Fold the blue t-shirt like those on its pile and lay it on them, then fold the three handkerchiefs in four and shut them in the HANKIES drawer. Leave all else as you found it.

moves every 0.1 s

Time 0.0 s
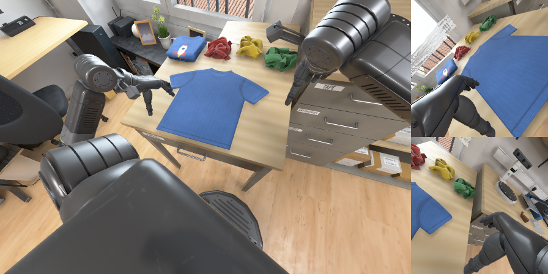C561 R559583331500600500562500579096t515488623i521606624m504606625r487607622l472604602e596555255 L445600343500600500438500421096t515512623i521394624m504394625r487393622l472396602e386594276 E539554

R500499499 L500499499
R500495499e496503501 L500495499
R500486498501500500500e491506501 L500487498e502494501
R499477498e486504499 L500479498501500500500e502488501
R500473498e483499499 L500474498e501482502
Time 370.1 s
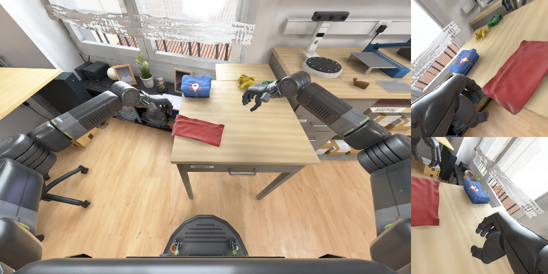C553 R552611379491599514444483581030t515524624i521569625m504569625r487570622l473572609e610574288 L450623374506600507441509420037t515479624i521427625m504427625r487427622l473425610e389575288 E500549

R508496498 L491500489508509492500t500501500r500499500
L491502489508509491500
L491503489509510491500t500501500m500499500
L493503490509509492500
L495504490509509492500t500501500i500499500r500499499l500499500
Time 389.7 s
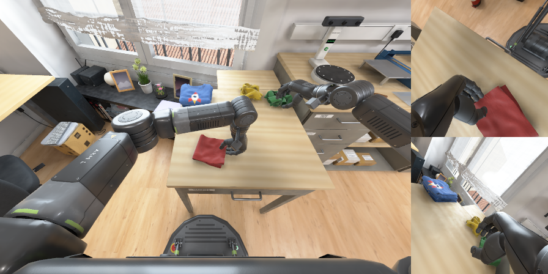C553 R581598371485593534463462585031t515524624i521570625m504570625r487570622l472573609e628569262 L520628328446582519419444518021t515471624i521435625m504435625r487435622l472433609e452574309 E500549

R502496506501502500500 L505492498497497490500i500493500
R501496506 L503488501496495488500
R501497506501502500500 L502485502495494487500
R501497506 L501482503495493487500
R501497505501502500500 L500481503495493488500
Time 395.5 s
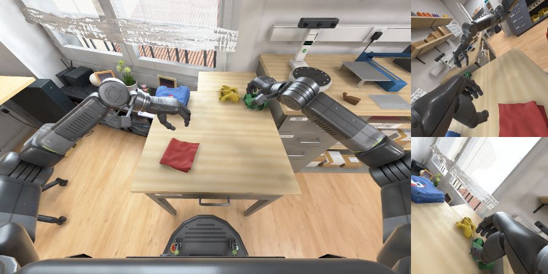C553 R548596375487591540473458586031t515524624i521570625m504570625r487570622l472573609e615579279 L474600337525597506406526476036t515479624i521428625m504427625r487427622l473425609e385583280 E500549

R481498496 L482499496 B502482499
R482498497 L483499496e489494489 B503482500
R483499497500499500500 L483500497500499500500 B503483500
R483499497 L483499497 B503483500
R483500497 L483500497 B502483500
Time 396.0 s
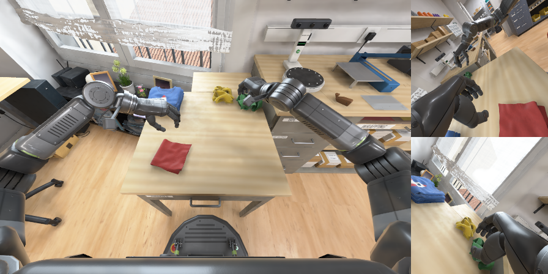C553 R539596374487591540472458586031t515524624i521570625m504570625r487570622l472573609e611581284 L465600336525597507407526475036t515479624i521428625m504427625r487427622l473425609e380581274 E500549

R483499496 L483499496 B502483500
R484499496e491501509 L484499496 B502484500
R484499496e491500509 L484499497 B502484500
R485499497 L485499498 B502485500
R485498497 L485498497 B502485500
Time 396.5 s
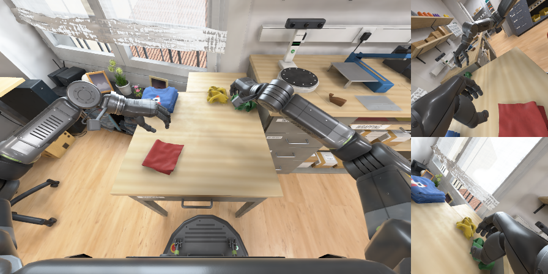C553 R530596373487591540472458586031t515524624i521570625m504570625r487570622l472573609e606583288 L456600335525597507407526475036t515479624i521428625m504427625r487427622l473425609e376579269 E500549

R486499497 L486499496 B502486500
R486499497 L486499497 B502486500
R487499497 L487499497 B502487500
R488499498 L488499498 B502487500
R489499498 L489499498 B502488500
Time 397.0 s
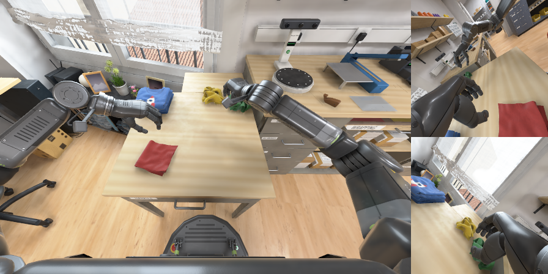C553 R523596372487591540472458586031t515524624i521570625m504570625r487570622l472573609e601584291 L449600333525597507407526475036t515479624i521428625m504427625r487427622l473425609e373577264 E500549

R489499498 L489499498 B502489499
R490499498 L490499497 B501490499
R491498498 L491499497 B501490500
R492498497 L492499497 B501491500
R493499497 L493499498 B501492500
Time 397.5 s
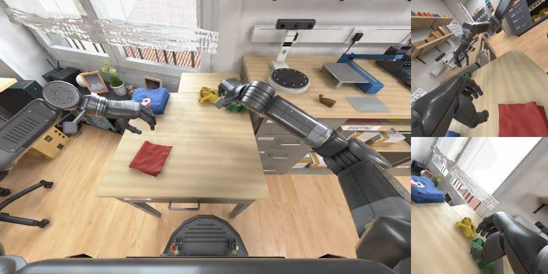C553 R518596371487591540472458586031t515524624i521570625m504570625r487570622l472573609e598585293 L444600333525597507407526475036t515479624i521428625m504427625r487427622l473425609e371576261 E500549

R493500498 L494499499 B501493500
R494499499 L494498498 B501494500
R496498499 L495499498 B501495500
R497498498 L496499498 B501496500
R497499498 L497499499 B501496500
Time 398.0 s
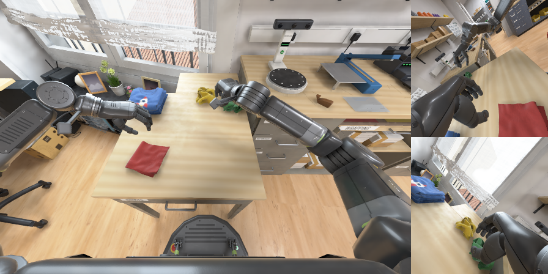C553 R515596371487591540472458586031t515524624i521570625m504570625r487570622l472573609e595586294 L441600332525597507407526475036t515479624i521428625m504427625r487427622l473425609e370575259 E500549

R498499499
L500499499 B500498500
R500499499
hold
hold
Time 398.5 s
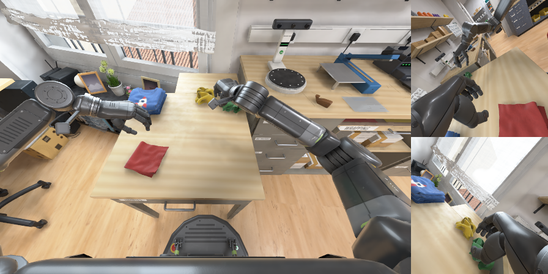C553 R514596371487591540472458586031t515524624i521570625m504570625r487570622l472573609e594586295 L440600332525597507407526475036t515479624i521428625m504427625r487427622l473425609e370575259 E500549

hold
R501500502500499499500t500501500i500501500r500499500l500499500 L504499508501498500500t500498500i500501500m500501500r500501500l500501500
R502502506499498498500t500506499i500499500m500499500r500498500l500498500 L507499517501495500500t500493499i500503499m500502499r500503500l500503500
R503504510499497498500t500502500i500497500m500498500 L511499527501493501500t500499500i501500500m500501500
R504506512498497497500t500504500i500499500m500499500r500497500l500497500 L514499533502492501500t500495500i500503500m500502500r500504500l500504500
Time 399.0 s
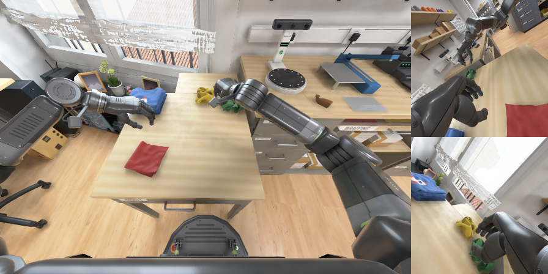C553 R514597374488591539468460586027t515527624i521568625m504569625r487569622l472571609e594585296 L443600341524597510409526468031t515475624i521430625m504429625r487430622l473428609e373577264 E500549

R503506513498497496500t500499501m500499501 L517500535502491501500t500501501i500500501l500501500
R503505513498497496500t500503500i500497500m500496500r500496500l500496500 L517501535503490501500t500497500i500504500m500505500r500504500l500504500
R503505513499496497500t500502500m500495500 L517502535503490501500t500497500i500504500m500505500
R503505513499496497500t500504500m500494500r500496500l501496500 L518502534503490501500t500497500i500502500m500501500r500504500l500505500
R503505513498497497500i500497500r500498500 L519502533503490501500t501491498i500505499m500501499
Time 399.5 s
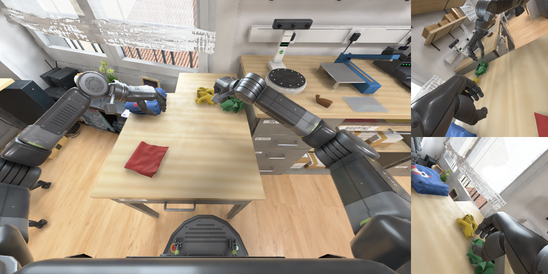C553 R515601381492593535460465585020t515530624i521565625m504563625r487564622l472566609e592582298 L452601360520597517415526454023t515472624i521434625m504433625r487435622l472433610e382581277 E500549

R503505513498497496500t500503500i500497500m500496500r500497500l500497500 L519502534503490502500t500497500i500504500m500505500r500504500l500504500
R503506513498496496500t500503500m500498500 L520504533502490503500t500497500i500505500m500504500
R503506513499496496500t500504500i500497501m500497500r500496500l500497500 L522504533502490503500m500504500r500504500l500504500e524498525
R503506513499497497500i500497501 L523506532502491503500t500498501i500504500m500504500
R503506512498497497500t500504500i500496500m500497500r500496500l500496500 L523507531502491503500t500497500i500505500m500505500r500504500l500504500
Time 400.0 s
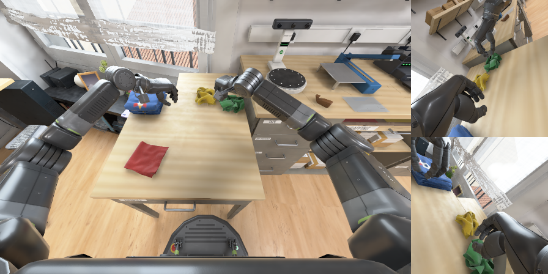C553 R517605388497595531453471583011t515534624i521561626m504559626r487559622l472562609e588580301 L462605378512597522423523441013t515467624i521440625m504439625r487440622l472438610e395581290 E500549

R503505513498496497500t500502499i500498499r500498500 L524509530502491503500t500496500i500504500
R503505513499496496500t500506498i500496499m500497499r500495500l500494500 L524509529503491503500t500496499m500501500r500504500l500504500
R503506513499497496500t499503500i500496500m500495500 L525511528503491504500t500490497i500505498m500502499
R502505512499497496500m500495500r500495500l500494500 L525511528502491503500t499497500i500505500m500505500r500505500l500504500
R502504510498497497500i500496500m500495500r500496500 L521509523502493503500m500504500r500506500l500505500
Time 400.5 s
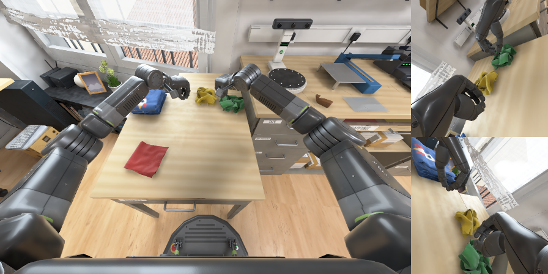C553 R518609395502596528446478581001t515539624i521556625m504553626r487553622l472555610e583577304 L474611394503597525432521430000t515460623i521446625m504444625r487445622l472443610e411581300 E500549

R501503507499498498500t500503501i500495500m500496500 L516506516502495502500t500501502m500504501
R501500503500499499500t500504500 L509503508501497501500t500498501i500503500m500504500
R500499500t500502500i500498500m500499500 Lt500496500m500504500
Rt501506498i499496499m500498499 Lt500497499m500501499
Rt501512495i499493497m500497498 Lt501491497i499506498m500503499
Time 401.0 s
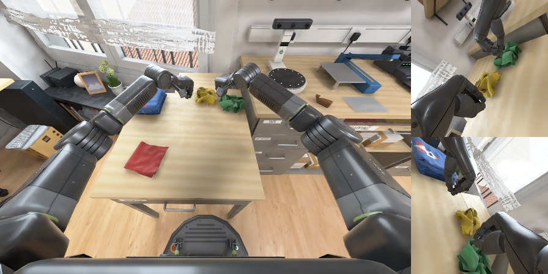C553 R518610397502596527444479580000t515542624i521552626m504550625r487551622l472553610e581576305 L477612397501596527434521428000t515459624i521449626m504449625r487449622l472447610e418580303 E500549

Rt502517493i499490496m500495498 Lt502484494i499510496m501504498
Rt501508497i500495498m500498499 Lt502484494
R501499499t501502499i500498499m501500500 Lt501494498i500505498m500501500
Rt501502500m501500500 Lt501498499i499503499m499500500
R501499499t501502499 Li499503499
Lt501498499
Li500503499m501500500
hold
R500498499 L500498499
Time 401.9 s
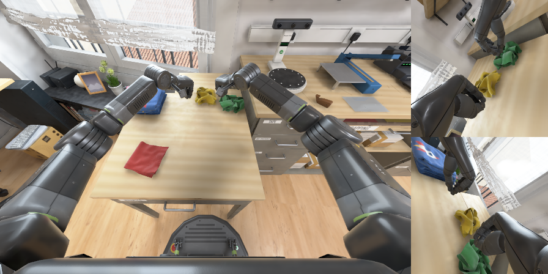C553 R519610397502596527444479580000t515542624i521552625m504550625r487551622l472553610e581576305 L477612397501596527434521428000t515458624i521449626m504450625r487449622l472447610e418581303 E500549

Re501499502 L500497499e499500502
R500497499e502502504 Le497504504
Re503507505 Le497508505
Re503510506 Le497511506
R501497499e504511507 L500497499e496512507
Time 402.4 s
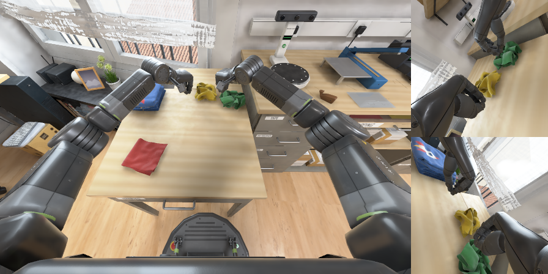C554 R519604395502596527444479580000t515542624i521552625m504550625r487551622l472553610e583573304 L477606395501596527434521428000t515458624i521449626m504450625r487449622l472447610e416578302 E500549

Re504513507 Le496514508
Re503514508 Le496514508
Re503514509 Le496514509
Re503513508 L500498499e497514509
R500499499e502512508 Le498513508
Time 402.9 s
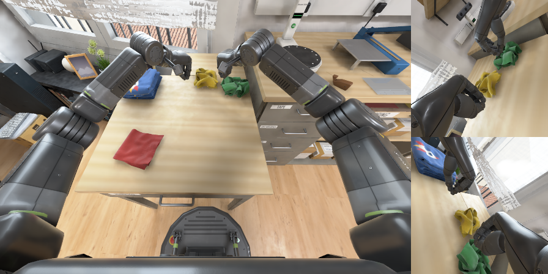C558 R519591388502596527444479580000t515542624i521552625m504550625r487551622l472553610e585568301 L477594388501596527434521428000t515458624i521449626m504450625r487449622l472447610e413573299 E500549

Re501510507 L500498499e498510507
R500500499 L500500499e499508505
Le500506503
hold
hold
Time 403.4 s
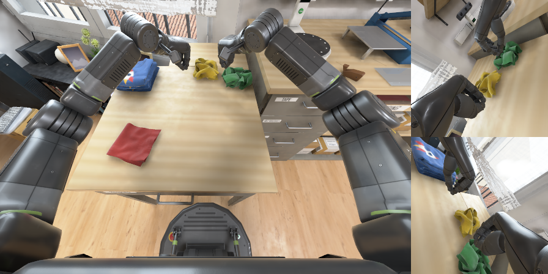C559 R519585384502596527444479580000t515542624i521552625m504550625r487551622l472553610e586565299 L477587384501596527434521428000t515458624i521449626m504450625r487449622l472447610e412570298 E500549

hold
hold
L501500499500499500500
R499501500500500502500t501503500m500500499 L503500500501498498500t500498499i500502499r500499500
R499502501501501504500t501500500i500501500m500503500r500502500l500503500 L507501501501498496500t500501500i500499500m500498500r500497500l500498500
